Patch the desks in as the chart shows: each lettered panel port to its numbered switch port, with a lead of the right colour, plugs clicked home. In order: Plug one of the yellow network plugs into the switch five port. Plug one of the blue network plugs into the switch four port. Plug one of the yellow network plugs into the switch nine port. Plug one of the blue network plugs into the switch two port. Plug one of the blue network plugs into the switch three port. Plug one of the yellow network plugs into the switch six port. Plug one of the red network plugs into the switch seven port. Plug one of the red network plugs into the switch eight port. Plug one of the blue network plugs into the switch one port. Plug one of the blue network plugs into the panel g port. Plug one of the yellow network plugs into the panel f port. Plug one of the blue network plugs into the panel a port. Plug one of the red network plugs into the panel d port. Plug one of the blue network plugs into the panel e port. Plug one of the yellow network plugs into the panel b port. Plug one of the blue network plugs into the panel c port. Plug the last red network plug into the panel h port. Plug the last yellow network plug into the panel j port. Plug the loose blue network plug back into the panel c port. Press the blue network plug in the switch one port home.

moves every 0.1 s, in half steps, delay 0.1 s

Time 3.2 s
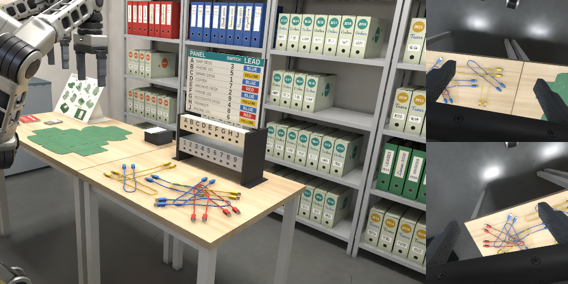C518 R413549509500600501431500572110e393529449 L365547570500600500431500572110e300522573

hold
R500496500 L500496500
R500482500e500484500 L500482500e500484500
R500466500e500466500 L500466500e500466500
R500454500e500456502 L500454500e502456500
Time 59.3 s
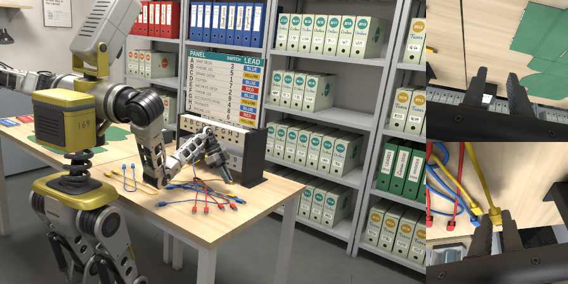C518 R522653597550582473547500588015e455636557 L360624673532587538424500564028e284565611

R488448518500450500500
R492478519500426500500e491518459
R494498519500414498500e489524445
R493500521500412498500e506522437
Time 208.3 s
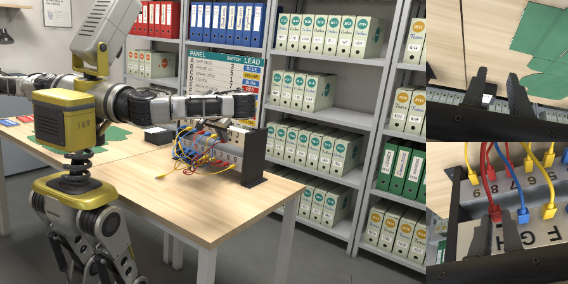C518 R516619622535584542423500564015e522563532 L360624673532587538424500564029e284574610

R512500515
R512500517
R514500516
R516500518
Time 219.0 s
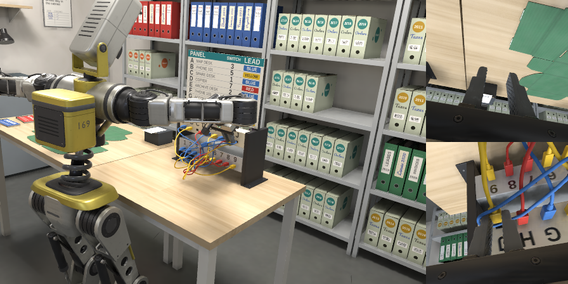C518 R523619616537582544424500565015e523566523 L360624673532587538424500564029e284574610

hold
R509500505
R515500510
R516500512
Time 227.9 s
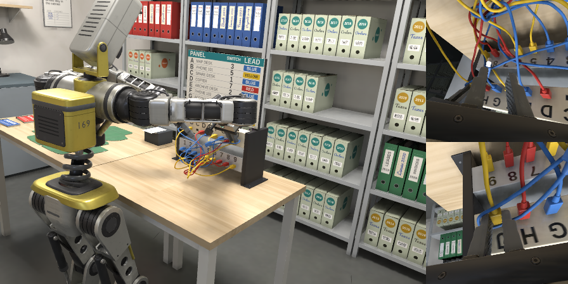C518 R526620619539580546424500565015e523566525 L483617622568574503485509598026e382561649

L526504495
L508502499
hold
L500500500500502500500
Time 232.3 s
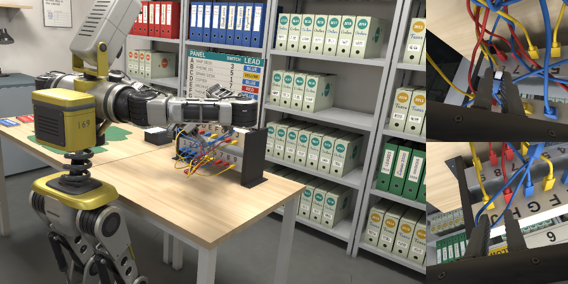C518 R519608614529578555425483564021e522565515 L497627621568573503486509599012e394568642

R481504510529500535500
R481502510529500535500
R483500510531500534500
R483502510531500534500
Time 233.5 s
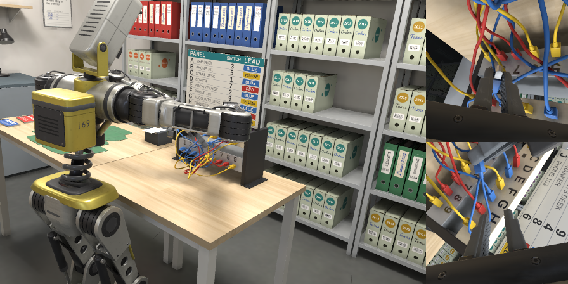C518 R512604611494553585449426543021e515569493 L497627621568574503486509599012e394568642

hold
R510508483493500495508
R521516463487500490500
R539526439478498483500
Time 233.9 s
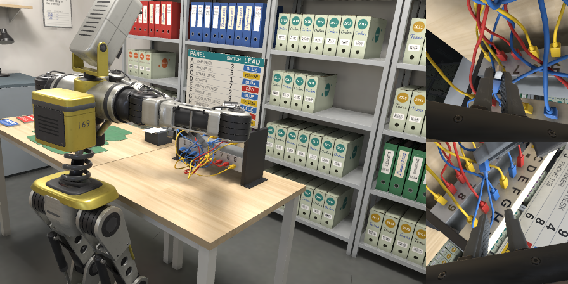C518 R514605609495556583447429546029e515569492 L497627621568574503486509599012e394568642

R552536419471498476500 L498500498
R562542405464498470500e472506455 L483496492
R566542399461498467500e471508459 L464490486e476486517
R569540396461496467500e471506461 L447486481e466482520
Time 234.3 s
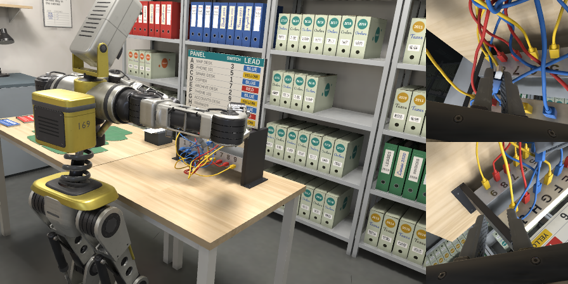C518 R525613591506573568435451558029e510569484 L495626620568573503486509599012e393568643

R567540397461496467500 L436484476e459484523
R564540399462496469500 L432486472500500500500e458490521
R561534408466496470500 L432484474e458490519
R547526427475498475500 L430490477496502501500e452490520
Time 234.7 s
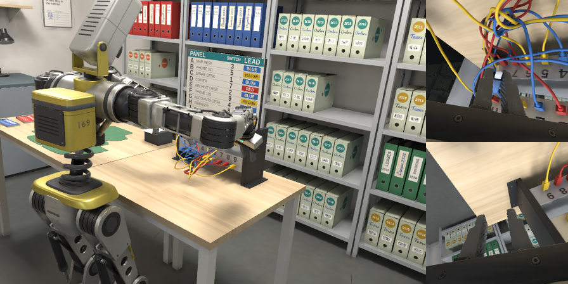C518 R539621570523585547425485564029e504569476 L481623615568573503486509599012e385565648

R532516452482498482500 L428494477490502503500
R515508476 L423506482485504506500
L422516486479508509500
L420530492471510512500
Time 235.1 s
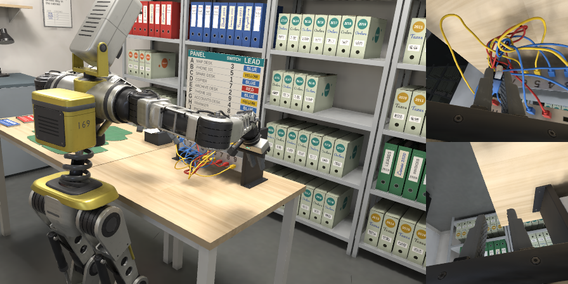C518 R545624561532587538423500564029e501569473 L465622610566575496487517598012e373564652

L421536498464510515500
L421540500460508517500
L423540500460508517500
L424540502462506515500
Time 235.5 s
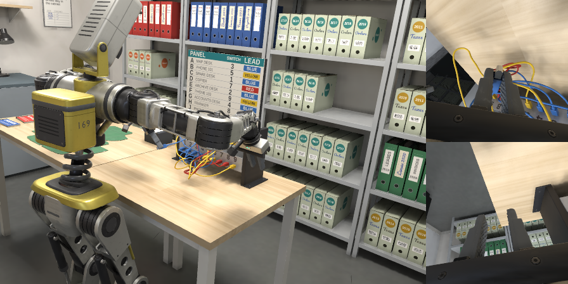C518 R545624561532587538423500564029e501569473 L448630610557577472490540591012e357566655

L424540504462504515500
R500500500 L424540502462504517500
L424538502462504517500
L424536502462502517500e441542483
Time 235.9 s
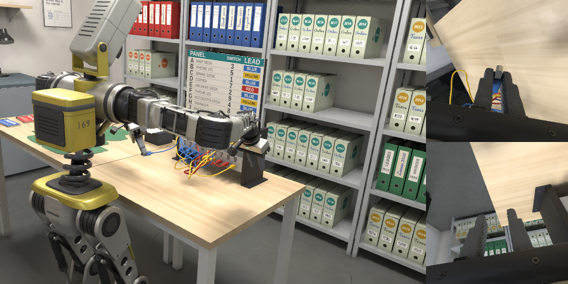C518 R545624561532587538423500564029e501569473 L432638610547572449487563577012e341575654

L424536502462500517500e449534482
L428538503462498519500
L434540504466498516500
L450540502475498513500
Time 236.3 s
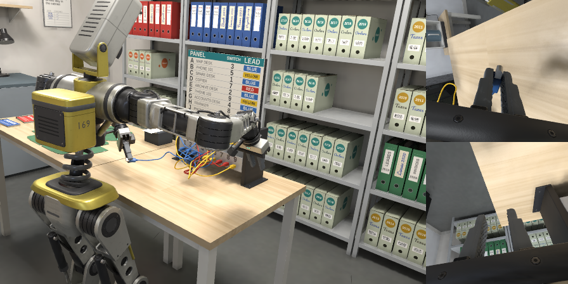C518 R545624561532587538423500564029e501569473 L416646611539560431477580556012e330583650

L470538502487498508500
L486536502495500505500
L492536501496500502500
L496538501
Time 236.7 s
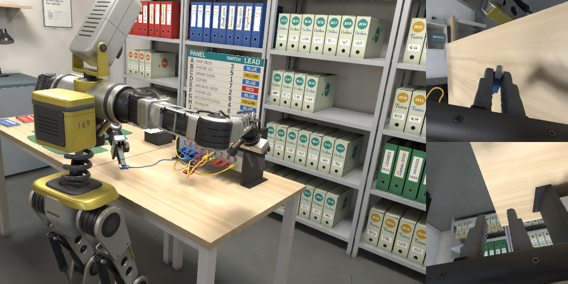C518 R545624561532587538423500564029e501569473 L411654611537555425473583548012e327589648

L500538500
L502536500
L500532500
L498520500e508504501
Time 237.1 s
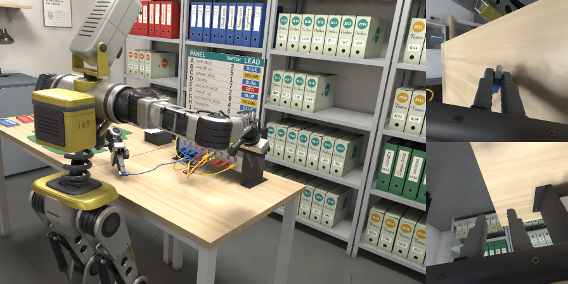C518 R545624561532587538423500564029e501569473 L410662611537555425472584547012e329593647

hold
hold
hold
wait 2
L500500500500500500510
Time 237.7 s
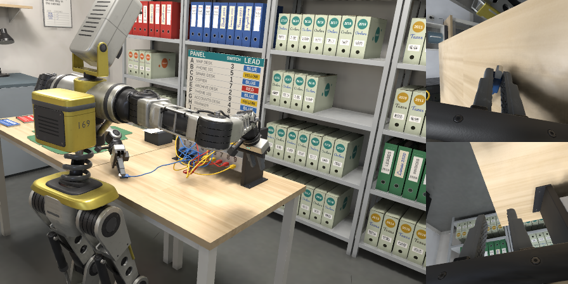C518 R545624561532587538423500564029e501569473 L410664611537555425472584547012e330594647

hold
hold
hold
L498502502
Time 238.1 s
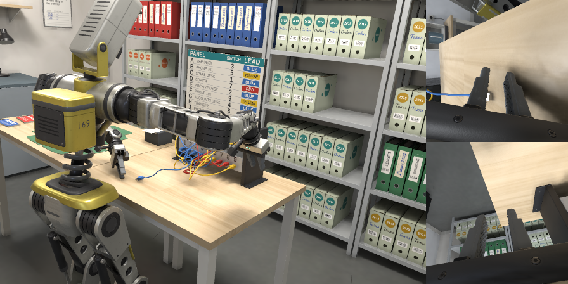C518 R545624561532587538423500564029e501569473 L410663611537555425473584547021e330594647

L495494511
L491484521500500502505
L487472526
L487464526
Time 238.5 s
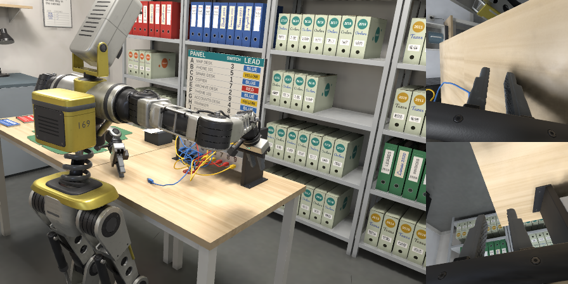C518 R545624561532587538423500564029e501569473 L409662613537555425472584547026e329592648

L489452524
L492446519
L494452513
L495464511
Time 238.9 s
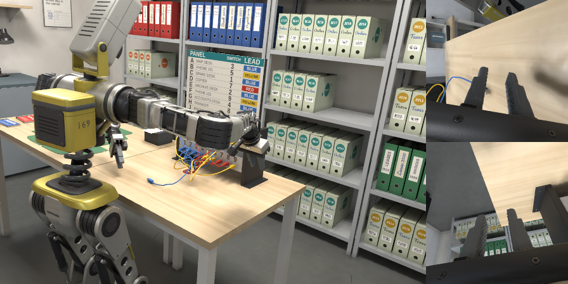C518 R545624561532587538423500564029e501569473 L407652618537555425472583547026e324587647

L497480506
hold
hold
hold
L508504497510510499496
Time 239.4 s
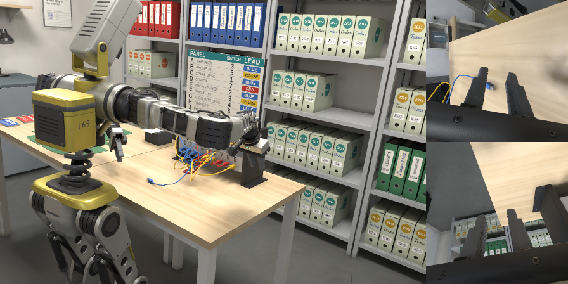C518 R545624561532587538423500564029e501569473 L406647620537555425472583547026e323585647

L516506496520522497500e537488518
L527508492532538496500
L535510491542548495500
L539512491545554490500
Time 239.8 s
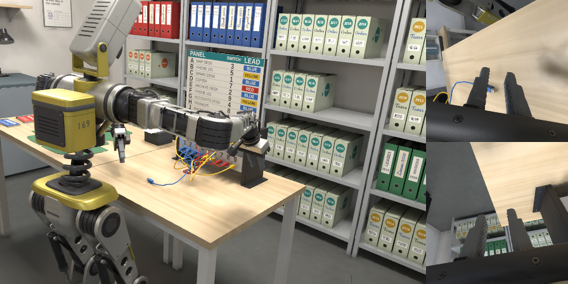C518 R545624561532587538423500564029e501569473 L409649619527564428482577562022e330583650

L541514493547556486500
L544512494546556482500e578478512
L548510494544556478500e576474508
L550510494541556475500
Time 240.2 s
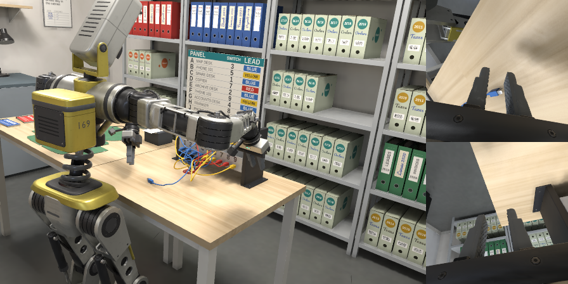C518 R545624561532587538423500564029e501569473 L418651617508584447519551584022e347580654

L550510494541554473500
L550506494538554469500
L547508492532550470500
L537514493523538475500
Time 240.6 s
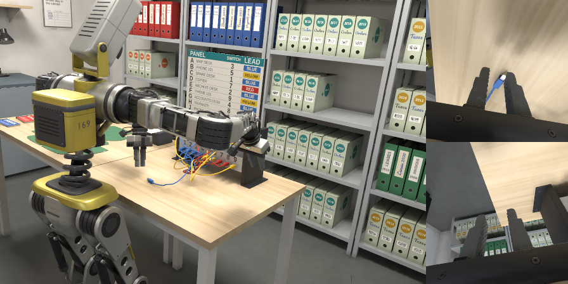C518 R545624561532587538423500564029e501569473 L429653616509595471560518578022e360576655

L524520497514524484500
L512514498507510491500
hold
L500500500500500500500
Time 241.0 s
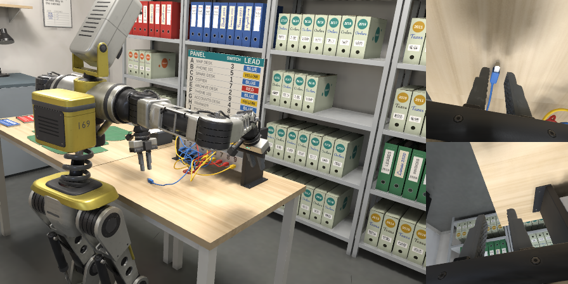C518 R545624561532587538423500564029e501569473 L434656615517597480576500565022e364577654

hold
hold
L502514498e506500499
L505530493
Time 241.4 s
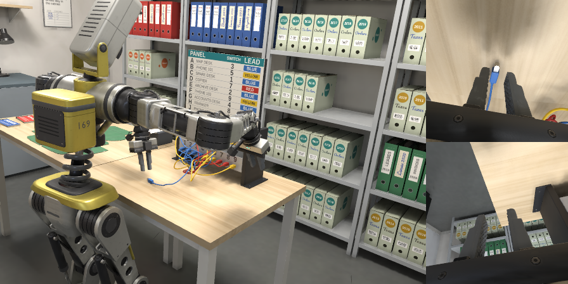C518 R545624561532587538423500564029e501569473 L434656615517597480576500565022e364577654

L505538493
L505538493
L503532496
L502524498
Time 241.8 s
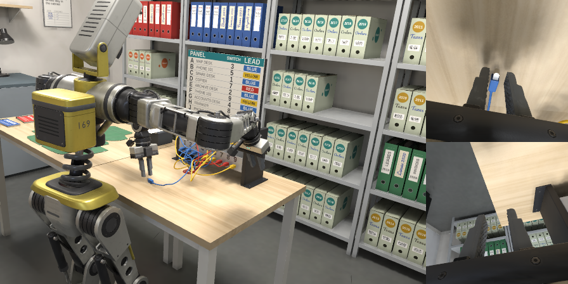C518 R545624561532587538423500564029e501569473 L436664614517597480576500565022e367581653

L500512500
hold
hold
L500500500500498500478
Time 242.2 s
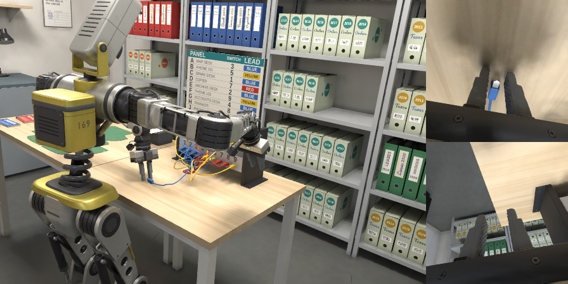C518 R545624561532587538423500564029e501569473 L436667613517597480576500565022e368583652

hold
L500500500500500500500
hold
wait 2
R485496512500496500497 L500480500
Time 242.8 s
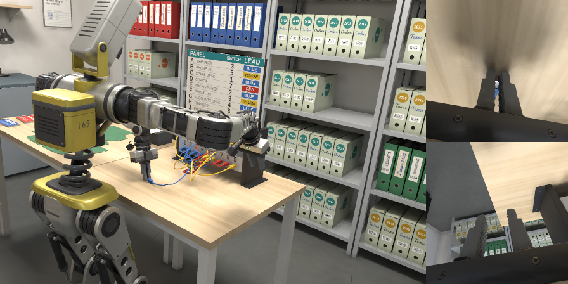C518 R545624561532587538423500564029e501569473 L436667613517597480575500566007e368583652

R467492528502492502500 L500458500502500498500
R444484550504486503500 L499440506505502491500
R424480566505482505500 L494438513510506483500
R411476576505478505500 L491448523522512467500
